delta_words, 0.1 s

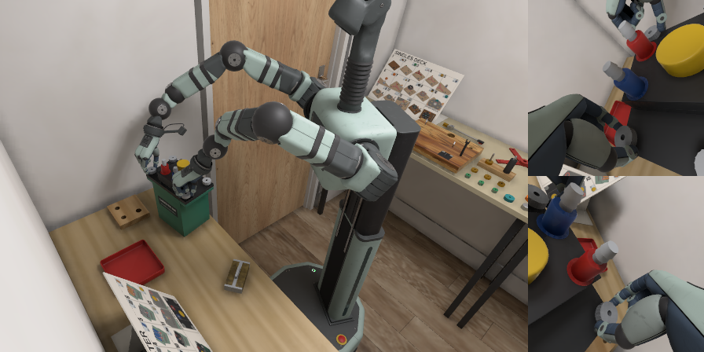R -332 760 906, 1 100 0, -46 0 -89, 13, tips 13 22 104, 13 56 105, 6 38 52, -8 36 47. L -200 760 794, 0 100 0, 97 0 25, 13, tips 13 -21 105, 13 -55 105, 6 -38 52, -9 -36 47. Base. Camera 974, 4 65 76, 100 -6 0

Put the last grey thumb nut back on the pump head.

R down 3 cw 6 close 13t500508498i501493498m500500500r500500500 L left 2 down 2 away 1 cw 7 close 13t501491498i501508498m500500500r500500500 B500500500
